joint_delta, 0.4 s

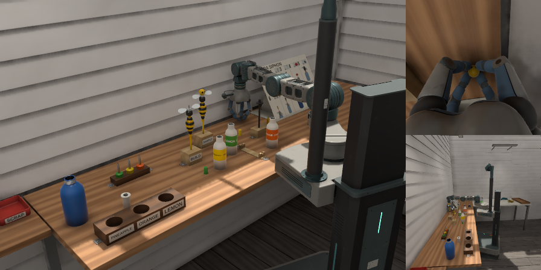R joints 25 -36 85 9 2 86 47, 754 34 29, 0 0 -100, 78 -62 0, 21, tips 0 -19 157, 20 0 156, 0 21 157, -20 0 157. Torso joints 578. Base. Camera -1090 977 859, 85 -34 -41, -38 -92 -3

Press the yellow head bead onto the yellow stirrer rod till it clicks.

R499502438559502503497485t500508497i490500496m500487494r511500495 B500500500
